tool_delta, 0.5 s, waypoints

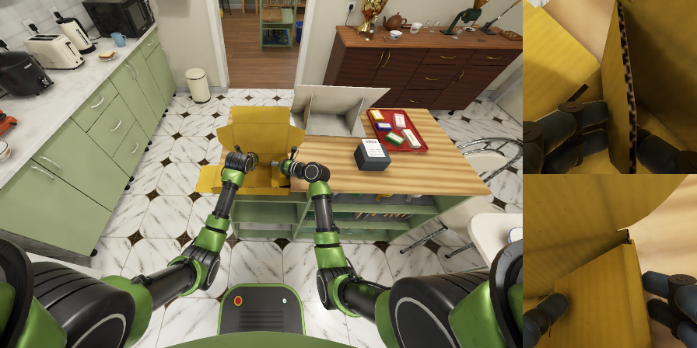R 99 685 547, -10 71 70, 98 17 -4, 55, tips 0 -40 145, 12 31 146, -12 34 147. L -88 723 552, -28 88 38, 79 -1 61, 0, tips 0 7 145, 12 -8 145, -12 -6 144. Base. Head 0 54. Camera 746, 0 81 58, 100 0 0

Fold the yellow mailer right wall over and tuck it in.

R499500503499500499478t500509499i500488498m500485497 L491499515501498501500t500489495i500507498m500507499 B500500500
